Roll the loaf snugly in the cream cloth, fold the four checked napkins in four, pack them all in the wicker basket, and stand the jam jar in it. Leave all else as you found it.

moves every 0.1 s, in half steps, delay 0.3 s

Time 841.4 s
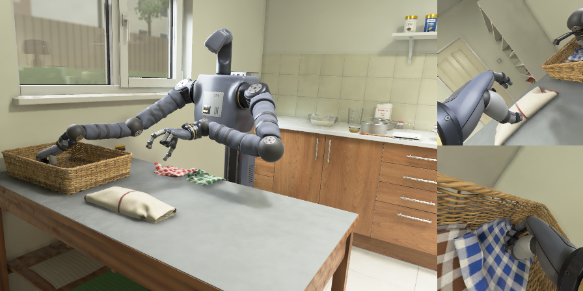C512 R322613582485599504403486482003t516538624i524556625m506556625r490540567l478539560e399570651 L447576552449577461561564547072t515496625i524410625m506410626r490460566l478460559e552566534

R496504510500506500500
R496504512500506500500
R494504512500506500500
R494504510500506500500
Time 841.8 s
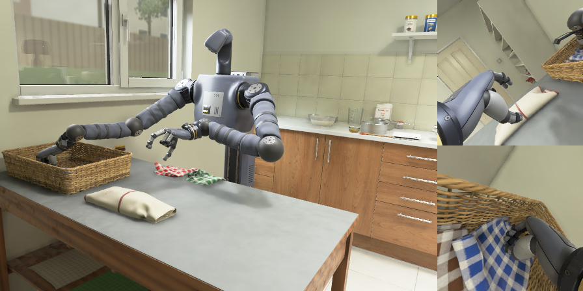C512 R321613584485599505402486486004t515537624i524556625m506556625r490540567l478539560e399570651 L447576552449577461561564547072t515496625i524410625m506410626r490460566l478460559e552566534

R496504510502504500500
R498504508502502500500
hold
hold
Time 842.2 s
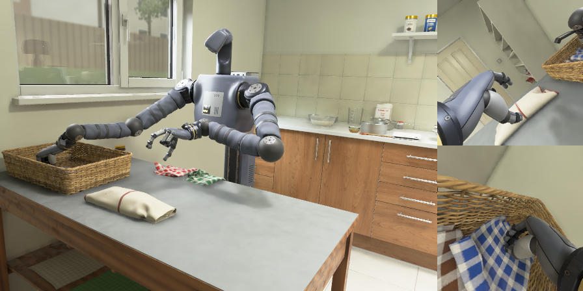C512 R321613585486599505401486490004t515537625i524556625m506556625r490540567l478539560e399570652 L447576552449577461561564547072t515496625i524410625m506410626r490460566l478460559e552566534

hold
R496504504500504500500
R492506508500506500500t498498500
R492506510500506500500
R492506510502506500500
R490506510502508500500t499499500
